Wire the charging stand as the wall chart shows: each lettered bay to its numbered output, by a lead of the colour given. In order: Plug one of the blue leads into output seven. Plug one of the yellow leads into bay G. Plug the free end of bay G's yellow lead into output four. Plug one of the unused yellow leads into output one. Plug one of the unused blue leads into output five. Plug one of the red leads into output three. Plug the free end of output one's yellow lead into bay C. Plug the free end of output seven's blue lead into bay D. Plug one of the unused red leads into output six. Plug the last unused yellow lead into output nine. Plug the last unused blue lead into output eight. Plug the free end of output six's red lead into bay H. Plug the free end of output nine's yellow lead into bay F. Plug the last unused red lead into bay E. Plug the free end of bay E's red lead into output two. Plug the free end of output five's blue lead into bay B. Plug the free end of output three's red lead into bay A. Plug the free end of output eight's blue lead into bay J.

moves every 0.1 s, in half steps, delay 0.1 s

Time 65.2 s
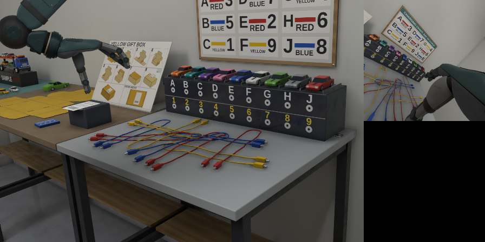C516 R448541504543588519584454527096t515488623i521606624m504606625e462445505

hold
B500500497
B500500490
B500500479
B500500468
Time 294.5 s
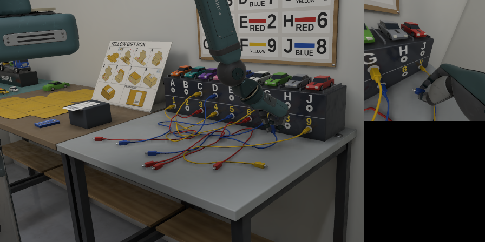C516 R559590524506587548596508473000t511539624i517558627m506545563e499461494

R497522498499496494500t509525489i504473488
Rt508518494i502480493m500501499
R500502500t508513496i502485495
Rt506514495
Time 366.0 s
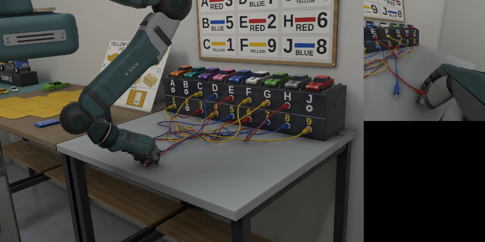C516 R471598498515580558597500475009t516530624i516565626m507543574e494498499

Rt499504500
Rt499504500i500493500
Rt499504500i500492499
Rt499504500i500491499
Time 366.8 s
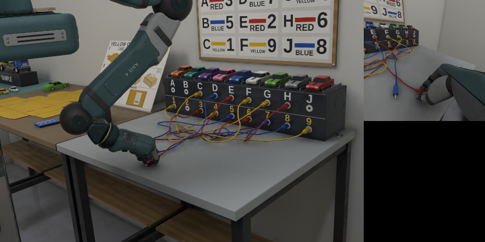C516 R471598498516580558597499475001t516536625i516561628m507543574e494498498

R498508503498498503500
R501506506482486505500t499508497i501488496m500500497
R503504507467472509500t500508498m500500497
R501504508460464508500
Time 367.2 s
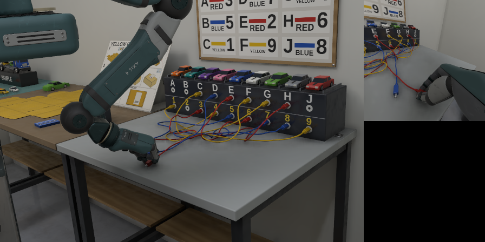C516 R471598498513582555598499478000t516537625i516559627m507543571e494496499

R501506508459460506500m500500497
R499506509462456502500
R499506509464454499500i502489497m500500497
R499506509465454497500
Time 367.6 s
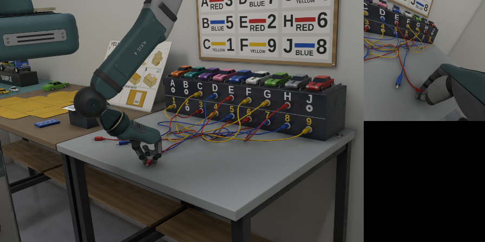C516 R471598498499595532600499505000t517536625i516559626m507543568e496482502

R499506509467452494500
R497506508470452491500t497509497m500501498
R495508507471452489500
R495508507472452488500
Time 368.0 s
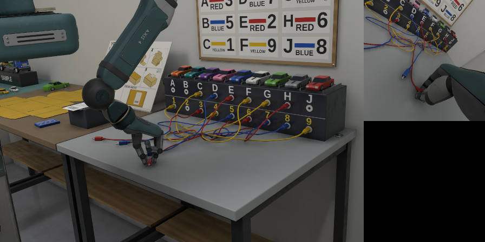C516 R471598499498600508593499537000t518536625i516558627m507544566e494475506

R493508507473452486500
R491510506475452483500
R492510504475452480500
R490510503476452478500
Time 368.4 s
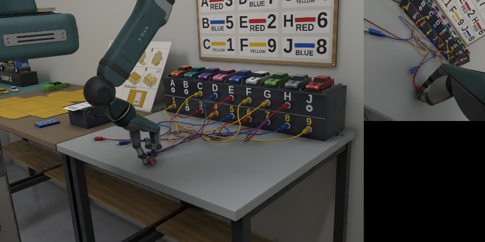C516 R471597499509599491576499565000t517536625i516558627m507545565e492474510

R490510503477452477500
R490512500478454472500
R490512500480456469500
R491514499483458466500
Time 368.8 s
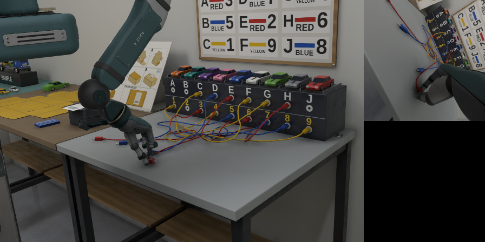C516 R471597499531593483551499586000t517537625i515559627m507545565e489479514

R491514499484460464500
R491514499486462461500
R491514499489466460500
R494512498491478474500
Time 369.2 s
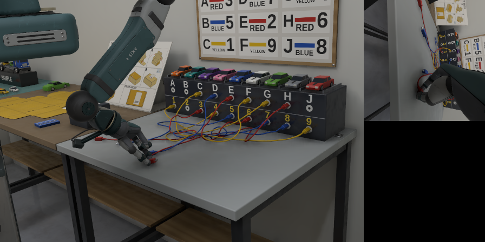C516 R470598499559580486525499597000t515537624i515559627m507545565e486491516

hold
hold
R498508499499500502500
hold
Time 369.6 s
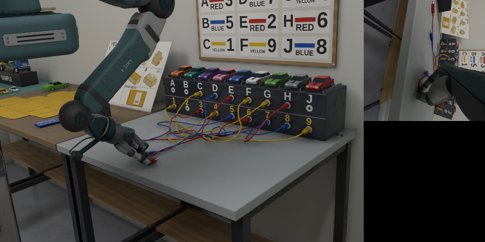C516 R470598499569572489515500599000t515537625i515559627m507545565e483497516

hold
R499488502t501511497i503486496
R499470504499498502500t502519494i504478492m500500501
R502450514500494500500t503527489i506470486m499500500
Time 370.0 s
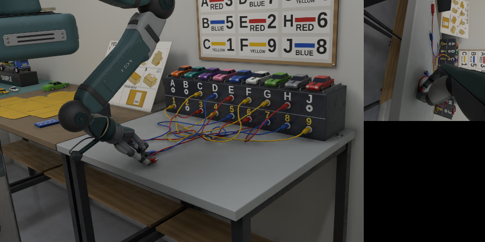C516 R470597499569572489515500599000t515537625i516559627m507545565e483497517

R504444522500492500500t502521492i503477490m500500499
R503462517t502514495i502484494m500501498
R501486508i503485495
hold
